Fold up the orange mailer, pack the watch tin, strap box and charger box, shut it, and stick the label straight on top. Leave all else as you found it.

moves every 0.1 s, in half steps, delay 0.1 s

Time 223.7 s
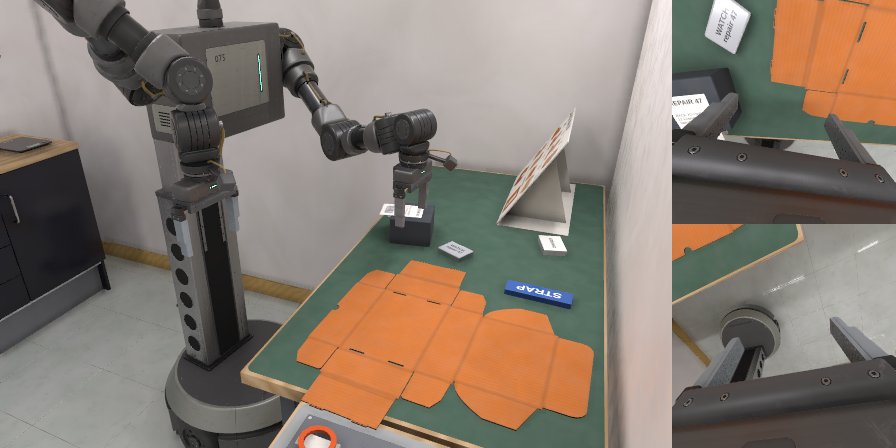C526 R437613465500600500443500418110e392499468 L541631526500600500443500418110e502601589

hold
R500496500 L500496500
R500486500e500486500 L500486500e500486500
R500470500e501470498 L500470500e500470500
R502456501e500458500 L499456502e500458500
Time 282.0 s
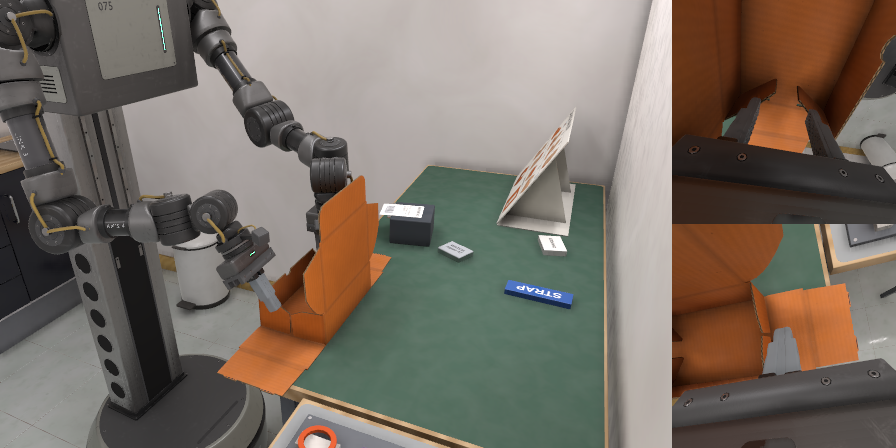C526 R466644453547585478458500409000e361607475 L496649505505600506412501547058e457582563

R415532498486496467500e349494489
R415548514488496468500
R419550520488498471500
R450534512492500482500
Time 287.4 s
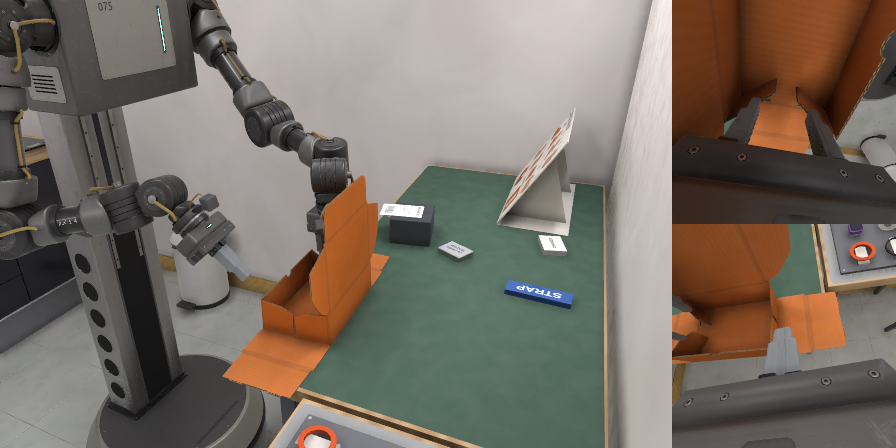C526 R455627459568570477467500405000e341609475 L496649505505600506412501547058e457582563

R611464527505502510500
R616472528503502508500
R611478521502500510500
R607486507502500507500
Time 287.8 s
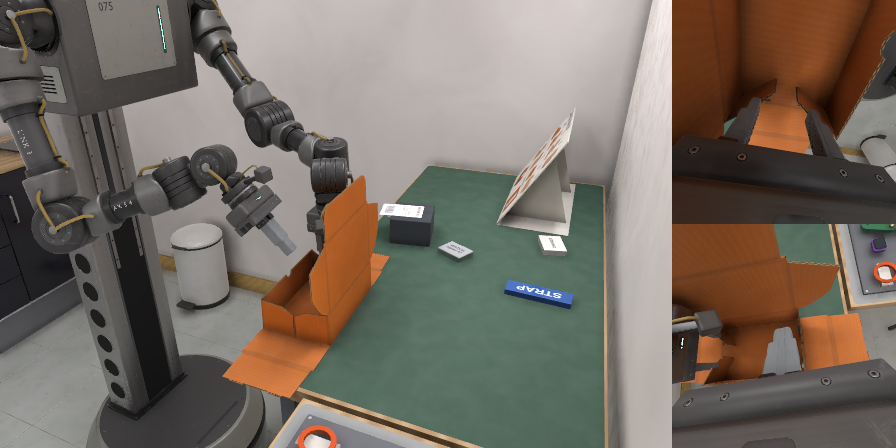C526 R477618465562575478466500406000e368605472 L496649505505600506412501547058e457582563

R603496493
R592508479502500501500
R581516470
R574524466
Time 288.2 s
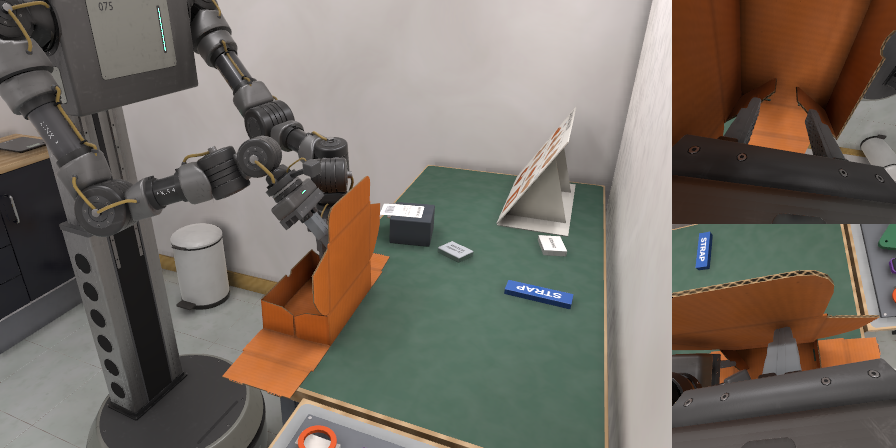C526 R497617464560577478466500406000e388598475 L496649505505600506412501547058e457582563

R557526470
R497518485
R431508501
R390508509
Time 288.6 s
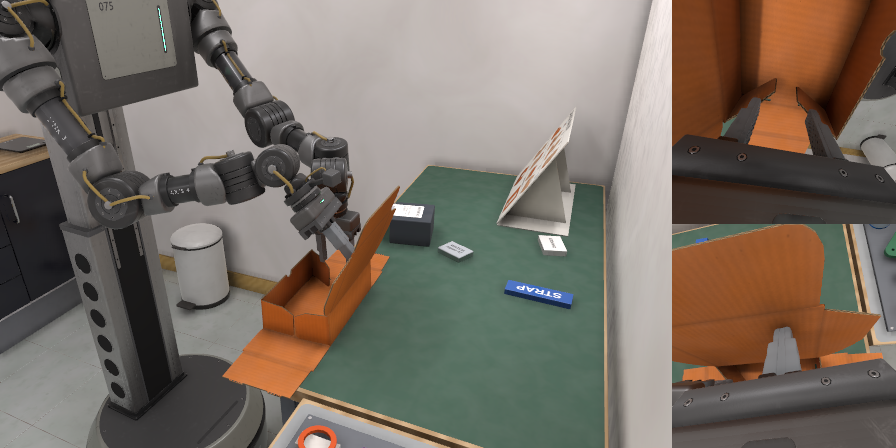C526 R504620460561577478466500406000e395594476 L496649505505600506412501547058e457582563

R384510506
R388520499
R393528493
R391534489
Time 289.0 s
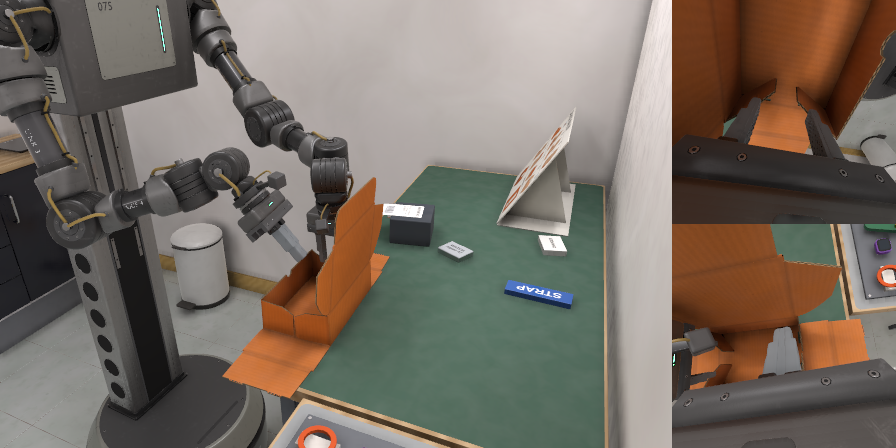C526 R480621461561576478466500406000e374605476 L496649505505600506412501547058e457582563

R391538486e387524524
R399544482
R410554479498500499500
R428570473496500489500
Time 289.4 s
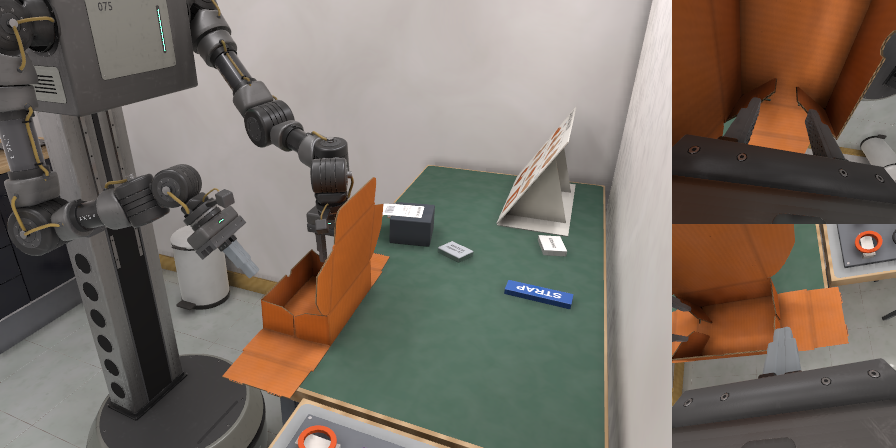C526 R456628459561576478466500406000e351610481 L496649505505600506412501547058e457582563

R445586466493498478500e390492509
R459600459491498471500
R469600460489498470500
R482566474493500481500
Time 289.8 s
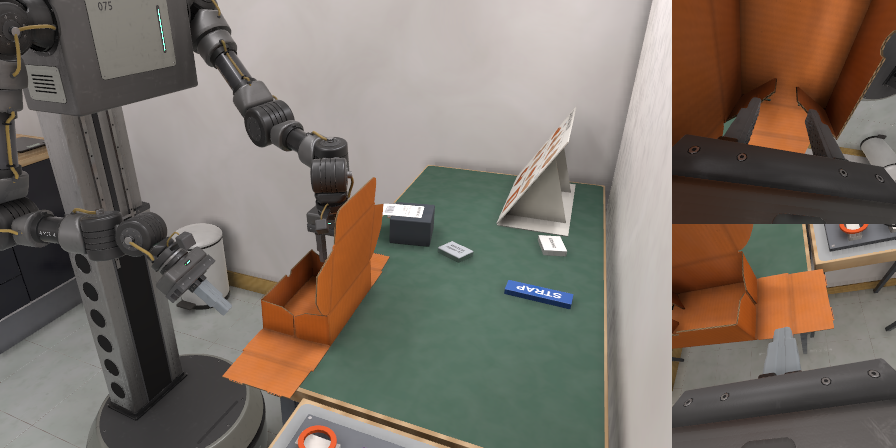C526 R442647452573564475468501405000e329609484 L496649505505600506412501547058e457582563

hold
hold
hold
hold
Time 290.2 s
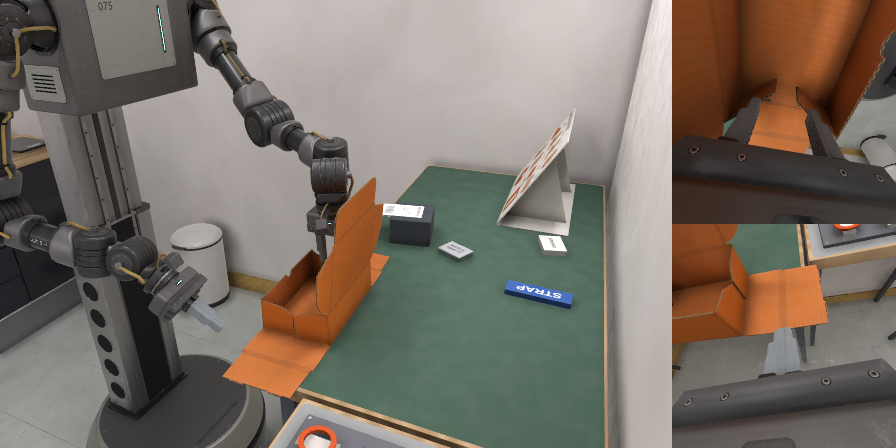C526 R440652450577559474468500405000e325608485 L496649505505600506412501547058e457582563

R509548508
R515588516
R532594509
R550576490
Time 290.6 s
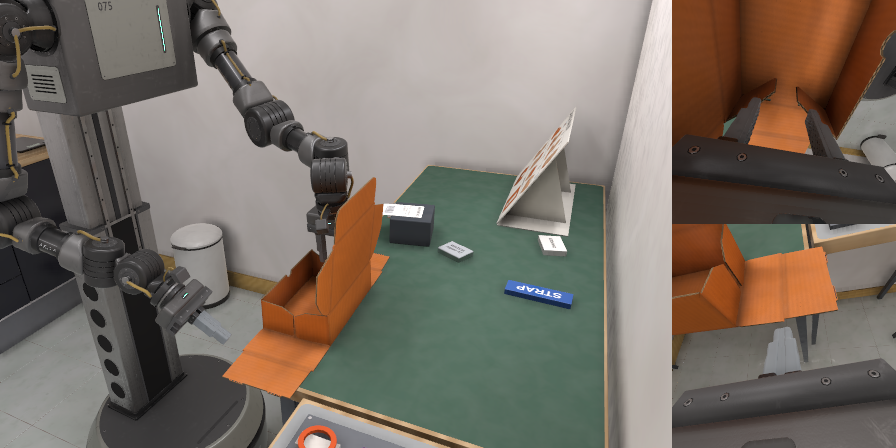C526 R441663452577559474468500405000e327609487 L496649505505600506412501547058e457582563

R561560481
R557546480
R536518486
R514488496
